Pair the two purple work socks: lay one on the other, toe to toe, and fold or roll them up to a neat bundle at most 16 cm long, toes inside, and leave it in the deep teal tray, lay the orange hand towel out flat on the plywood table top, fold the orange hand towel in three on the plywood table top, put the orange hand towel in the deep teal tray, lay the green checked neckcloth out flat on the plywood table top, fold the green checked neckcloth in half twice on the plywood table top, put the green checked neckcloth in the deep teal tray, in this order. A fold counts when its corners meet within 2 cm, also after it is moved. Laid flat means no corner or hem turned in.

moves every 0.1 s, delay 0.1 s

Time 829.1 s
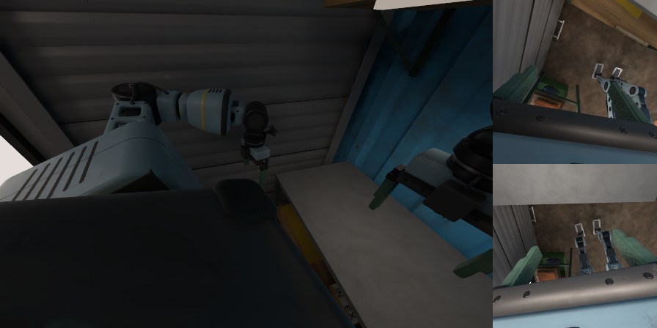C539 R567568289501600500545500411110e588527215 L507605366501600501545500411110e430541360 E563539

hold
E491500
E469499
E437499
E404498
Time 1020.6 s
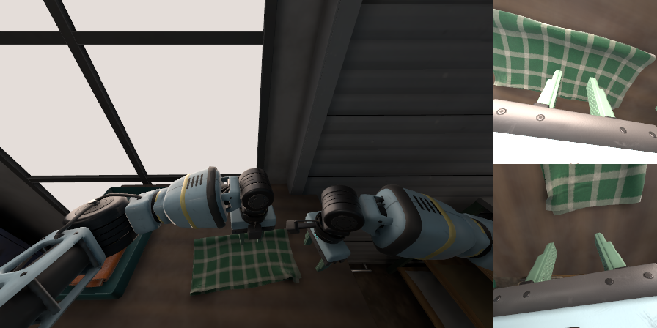C538 R545628306500600501480499598060e620572278 L504623315497600499599503513039e430577299 E500538

R479511503500496500500
R493503502
hold
hold
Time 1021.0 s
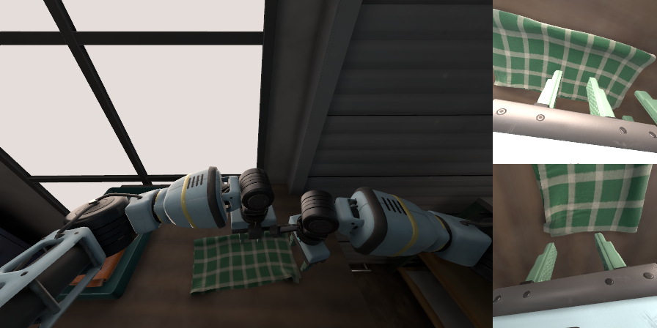C538 R538632308500600501475499597060e612575284 L504623316497600499599503513039e431577300 E500538

hold
hold
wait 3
R500510500500500501500
R499519500
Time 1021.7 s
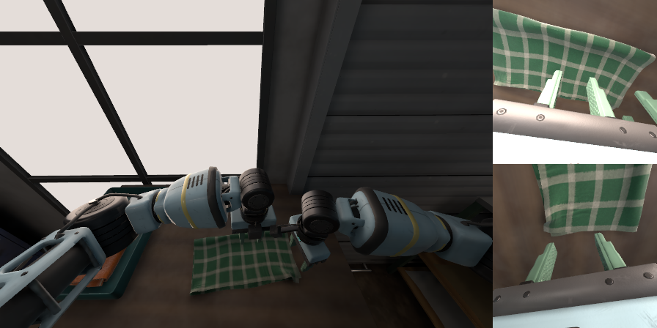C538 R538632308500600501475499597060e612575284 L504623316497600499599503513039e430577300 E500538

R500521500 L500500500
R499517500
R500514500
R500511500500500500505
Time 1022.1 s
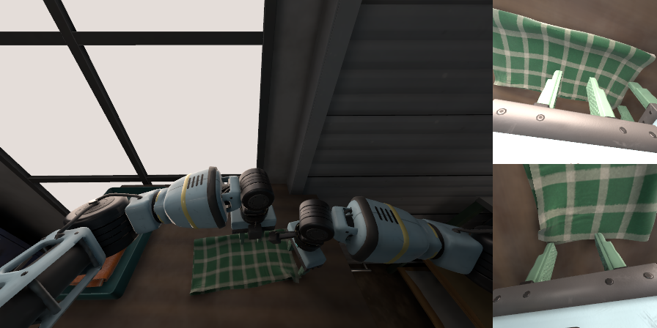C538 R538640308499600501475499597060e612579282 L504623316497600499599503513039e430577300 E500538

R500507501
R500507502500500500506
R500507502
R500507502501500500505
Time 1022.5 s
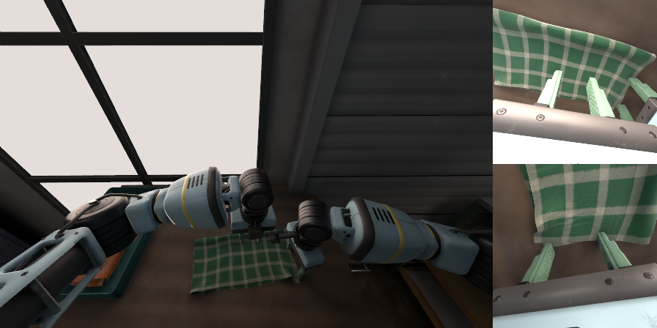C538 R537641309499600501475499597068e612580282 L504623316497600499599503513039e430577300 E500538

hold
R500507502
hold
R501504502
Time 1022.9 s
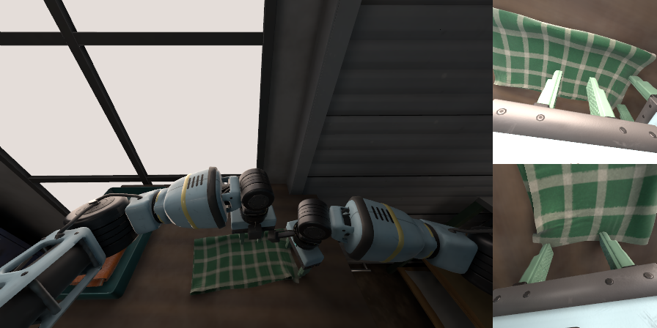C538 R537641309499600501475499597072e611580283 L504623316497600499599503513039e430577300 E500538

R501493501
R503480501501501499494 L502500501
R512471498501503500495 L510500499
R524470494500504500492 L519501498
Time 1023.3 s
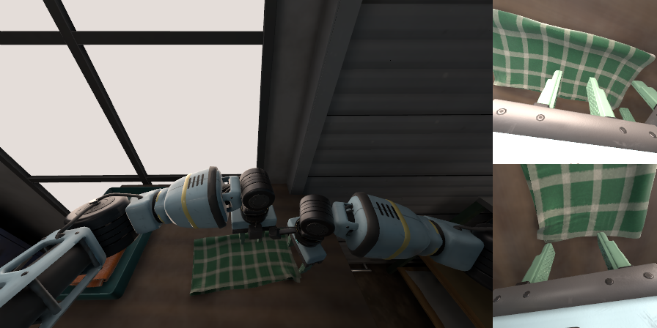C538 R538636309499600501476499597066e612578283 L504623316497600499599503513039e431577299 E500538

R537471492500506500500 L529503497
R544473491499508500485 L536503497
R548473490499509500500e536476467 L539503497
R549473490499509500491e534475464 L539503497501499500500
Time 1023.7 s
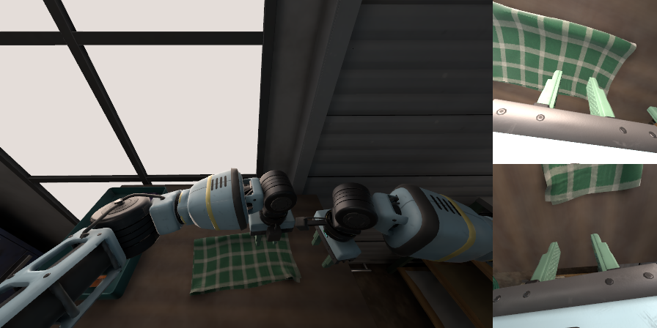C538 R555623306499600501486499599049e624570274 L517624314497600499599503513039e442577300 E500538

R548473490499509500500e531477461 L539504497
R544476490499509499500e526479462 L536504497
R528484494e514488476 L522502498
L507500499
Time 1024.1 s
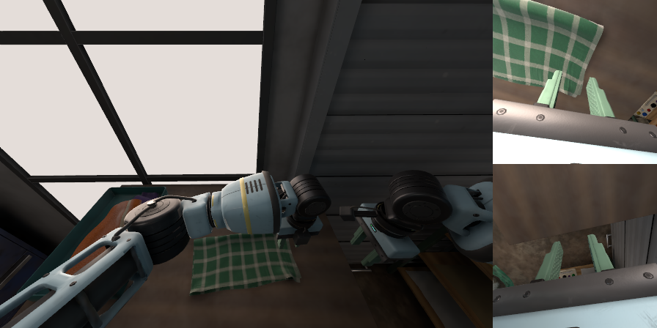C538 R574612302499600501500499600040e637560258 L533625313496600500599504514039e458576297 E500538

hold
R499501501500500500500
hold
L501500500
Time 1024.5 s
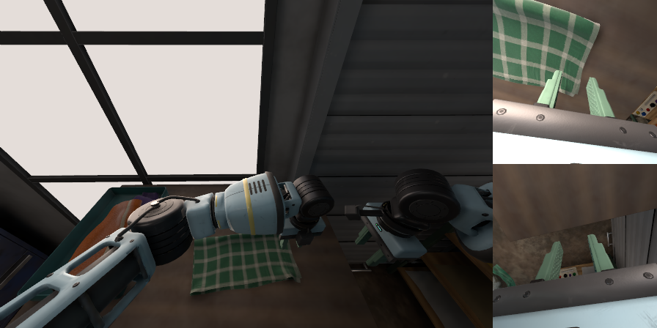C538 R575612302500600500499500600040e639559256 L534626313497600500599503514039e460576297 E500538

hold
L500509500
L500523500
L501532500
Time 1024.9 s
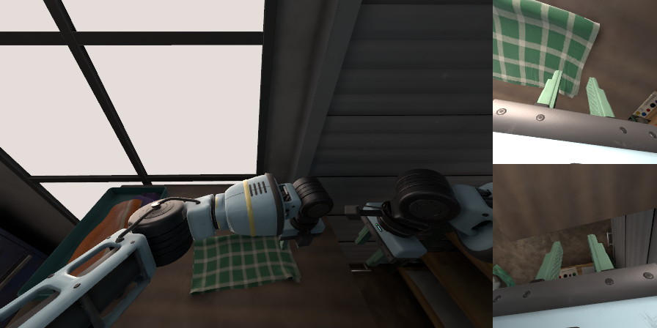C538 R575612302499600500499500600040e639559256 L534629313497600500599503514039e460577297 E500538

L501530500
L500525500e502508497
L499520500
L498512500500500500491
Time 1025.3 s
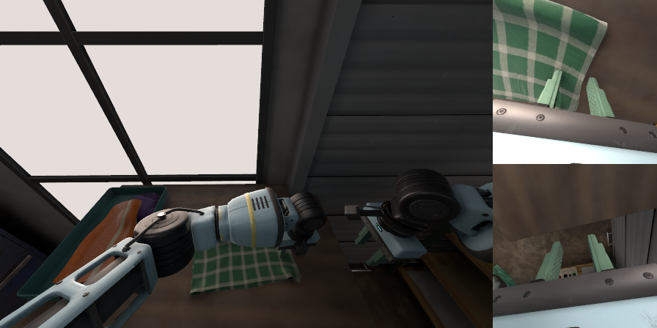C538 R575612302499600500499500600040e639559256 L534640313496600500599504514039e461582294 E500538

L496508500
L495508499500500500490
L494507499
L494507499500500500490
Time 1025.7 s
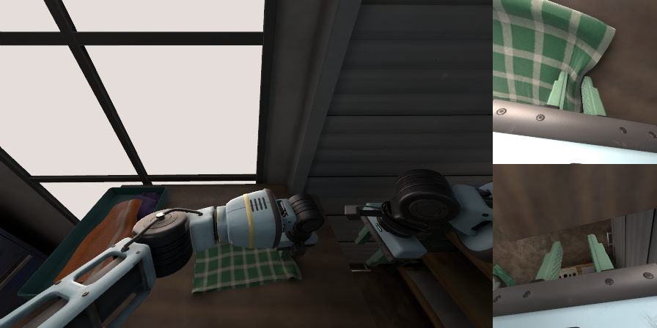C538 R575612302499600500499500600040e639559256 L533641313496600500599504513022e460582295 E500538

R500500500 L493507499
L494507499499500500493
L492506499499500500500
L493506500
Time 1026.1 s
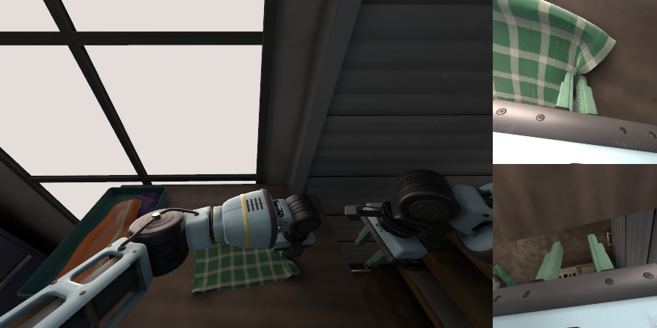C538 R575612302499600500499500600040e639559256 L531641313497600500599503513007e458583295 E500538

hold
hold
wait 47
L497499501
L497485501
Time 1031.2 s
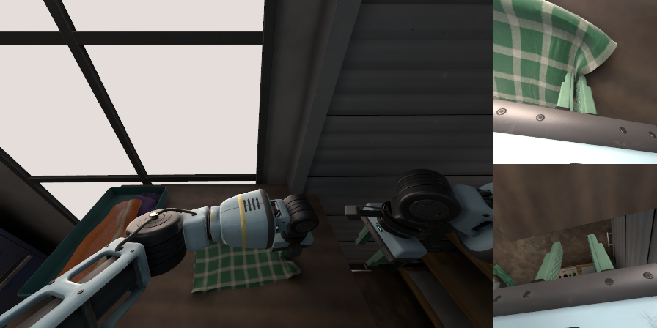C538 R575612302499600500499500600040e639559256 L530640313497600500599503513006e456583295 E500538

L499479500
L500487500500500500495
hold
hold
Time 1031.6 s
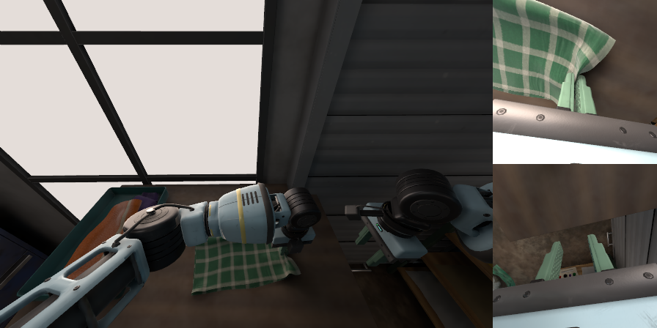C538 R575612302499600500499500600040e639559256 L529635312497600500599503513005e456581296 E500538

L500500500
hold
hold
L489488498501500491500
L478475496502500481500
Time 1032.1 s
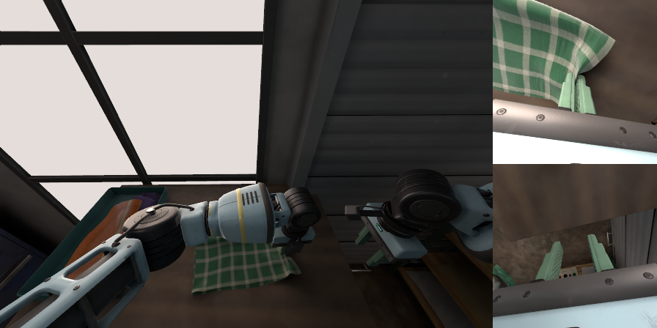C538 R575612302499600500499500600040e639559256 L529635313496600500599504513004e456581296 E500538

L470471495503499476500e426508502
L469474494503499474500
L467477495503500471500
L465480494503500469500
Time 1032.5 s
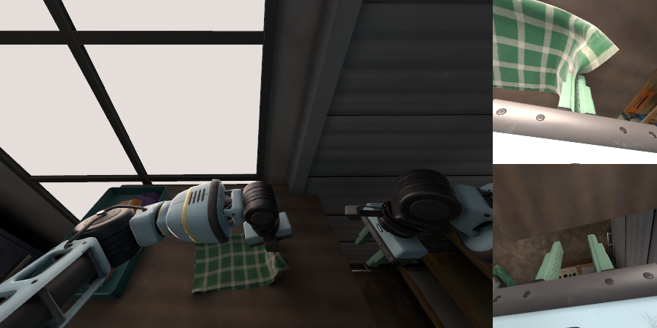C538 R575612301499600500499500600040e639559256 L518623311528596505595471513004e428584296 E500538

L462484494504500468500
L461488493504500469500
L460497494503500476500
L459505494502499483500e447497451
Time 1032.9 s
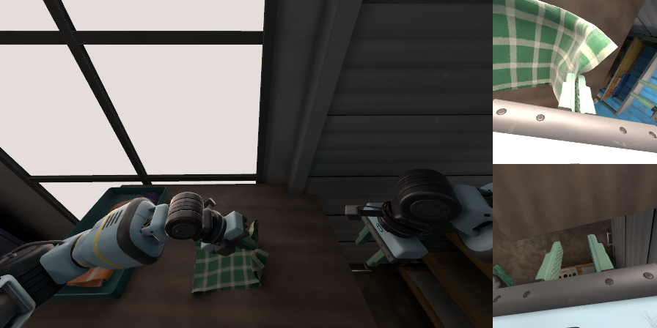C538 R575612301499600500499500600040e639559256 L502616308567573510573432510004e394593278 E500538

L460513495501499491500
L460518495
L461520495
L463520495
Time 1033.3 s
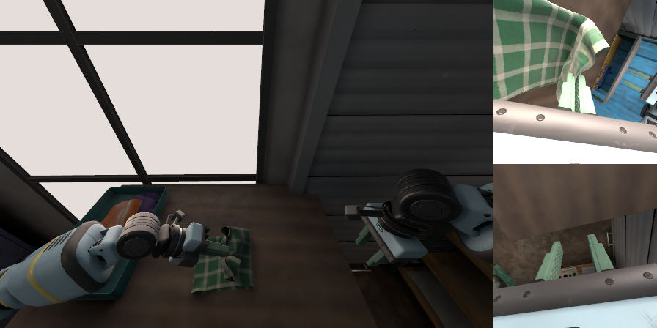C538 R575612301499600500499500600040e639559256 L484621306578562512561421509004e375590260 E500538

L477513496
hold
L500500500
hold
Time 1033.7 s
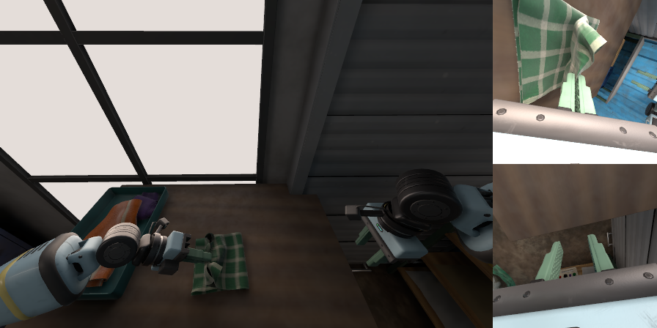C538 R575612301499600500499500600040e639559256 L474626304578562512561421509004e369586252 E500538

L500500500
hold
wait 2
L496509500
L492518500500501499500
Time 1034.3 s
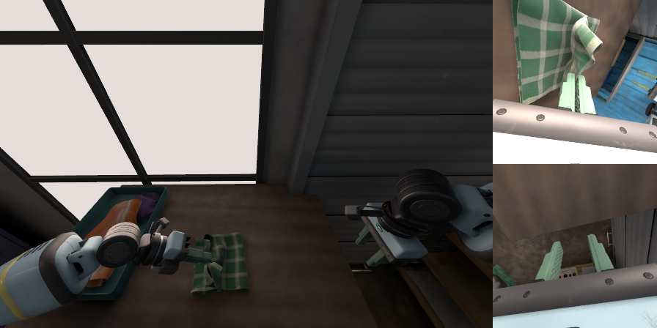C538 R575612301499600500499500600040e639559256 L474626304578562512561421509004e369586252 E500538

L490523500
L491520501500501500510
L495513500499501500508
hold
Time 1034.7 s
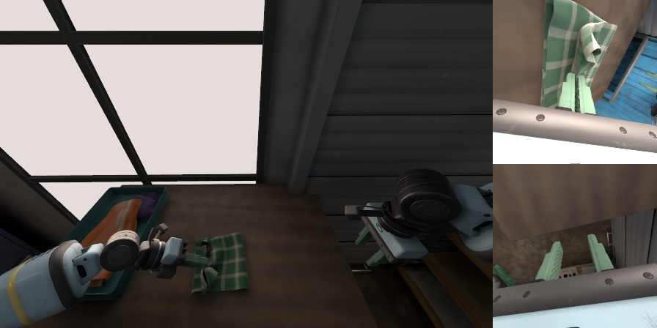C538 R575612301499600500499500600040e639559256 L470635305578562511561421508010e369588250 E500538

hold
L499498500500500501510
L494493500500500503500
L488487499500500507512
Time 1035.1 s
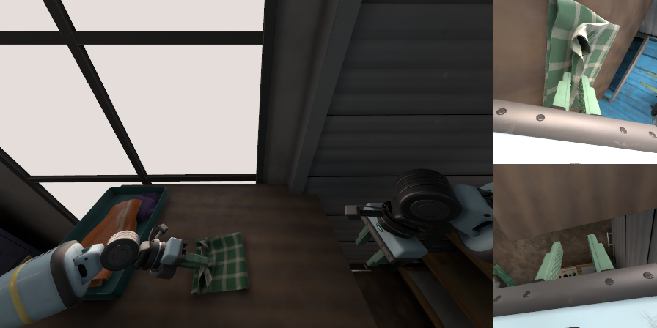C538 R575612301499600500499500600040e639559256 L470635304578562510561422509020e369588250 E500538

L484481498499500513500
L482479497498500516500
L488486499498500511500
L495495500
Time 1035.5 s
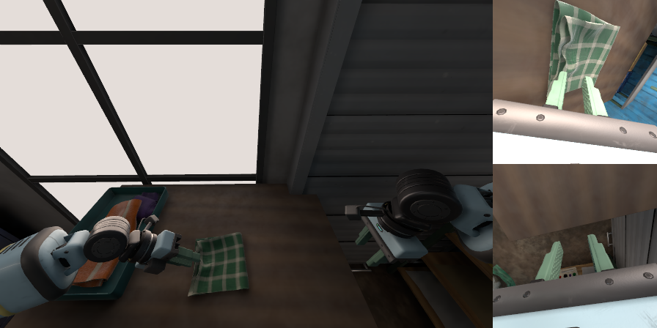C538 R575612301499600500499500600040e639559256 L463627304565575509575434510026e366582251 E500538

hold
hold
R478504507499499500500 L502497504502508504503
R455508514499498500503 L503494508505517507506
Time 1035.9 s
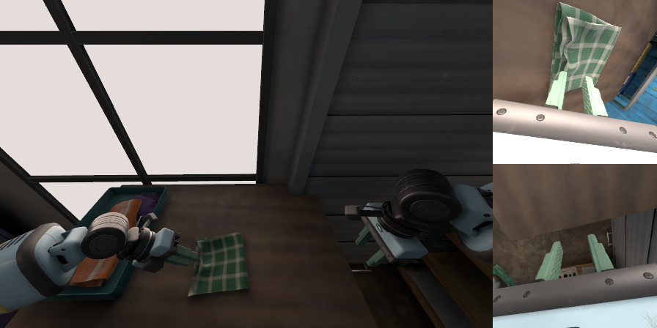C538 R575612302500600500500500600040e639559256 L463627304564577508576436509027e366580252 E500538

R445510518499498500500e464514552 L502493511506520507500e512498524
R446510518499498500504e461511547 L501493510506520507500
R446509517499497500500 L502493509506520508500
R446509516500497500506 L503494510506522509506
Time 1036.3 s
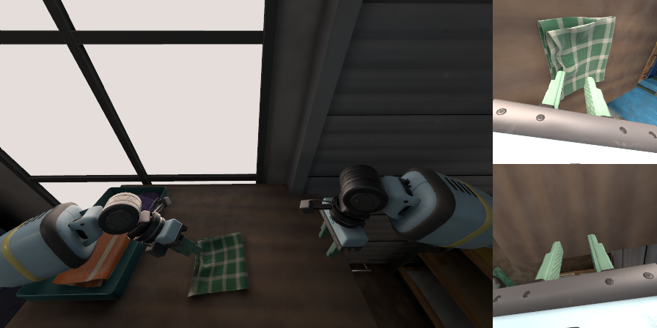C538 R551616309500600498496502600044e625565275 L464623308556583497581445480032e371580261 E500538

R447510517500497500500 L503498512507526510500
R447509517499497500500 L503501513508529511504
R447509517499498500500 L503503513510533513500
R447509517500498500503 L503503514511535513504
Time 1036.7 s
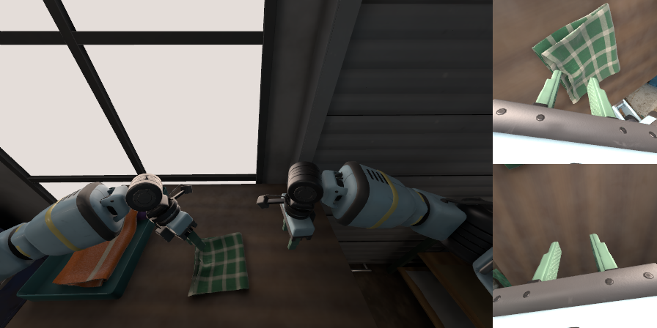C538 R528620316501600497491503600046e604570291 L465623313538592488573462443042e380580273 E500538

R447509517500498500500e449502519 L503504515511536514500
R448509517499497501500e448500515 L503505515510536514504
R448509517499497501500e447501511 L503504514510536514500
R451509515500498500500e449501507 L503504513510533512500
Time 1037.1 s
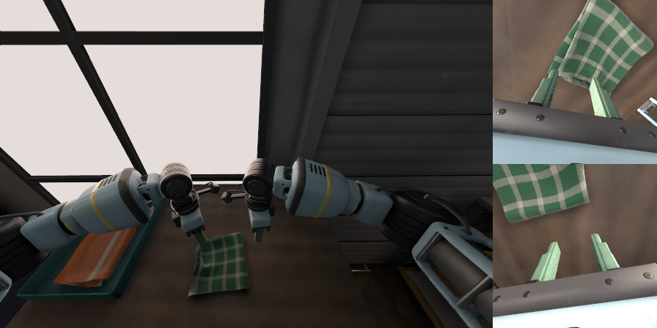C538 R505624323501600495488505599049e581572299 L466625319511599489537486408050e392577285 E500538

R469506509 L502503508506520507500
L501500503502507503500
hold
hold
